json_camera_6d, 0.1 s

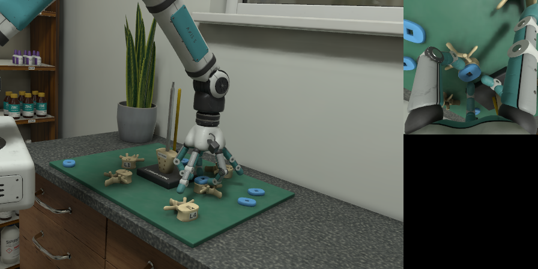R 0 119 971, -9 97 24, -72 -23 66, 44, tips 0 -30 133, 109 -35 133, 18 24 133, -18 24 133, -112 -36 130. Base. Camera 391, 10 -96 -24
{"arm": {"position": [0.000, 0.119, 0.971], "rotation": [-0.692, 0.108, -0.714, -0.716, -0.230, 0.659], "gripper": 0.044, "thumb": [0.000, -0.030, 0.133], "index": [0.109, -0.035, 0.133], "middle": [0.018, 0.024, 0.133], "ring": [-0.018, 0.024, 0.133], "little": [-0.112, -0.036, 0.130]}, "base": [0.000, 0.000, 0.000]}

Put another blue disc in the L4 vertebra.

{"arm": {"position": [0.001, 0.115, 0.970], "rotation": [-0.698, 0.104, -0.709, -0.710, -0.230, 0.666], "gripper": 0.044, "thumb": [0.000, -0.030, 0.133], "index": [0.113, -0.037, 0.129], "middle": [0.018, 0.024, 0.133], "ring": [-0.018, 0.024, 0.133], "little": [-0.112, -0.036, 0.130]}, "base": [0.000, 0.000, 0.000]}
